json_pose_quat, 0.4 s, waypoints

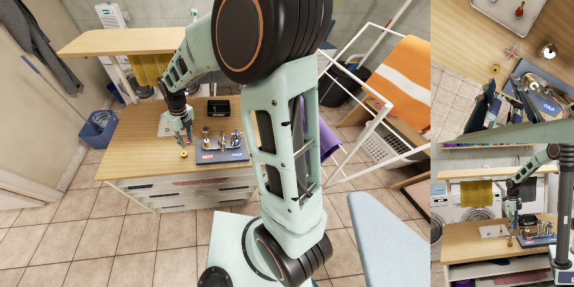R 381 341 120, 1 1 -100, 85 -53 0, 39. Camera -7 146 645, 60 9 -80, 15 -99 0
{"arm": {"position": [0.381, 0.341, 0.120], "rotation": [0.002, -0.875, -0.485, -0.004], "gripper": 0.039}}

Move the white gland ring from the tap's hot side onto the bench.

{"arm": {"position": [0.426, 0.254, 0.150], "rotation": [0.000, -0.875, -0.484, -0.001]}}
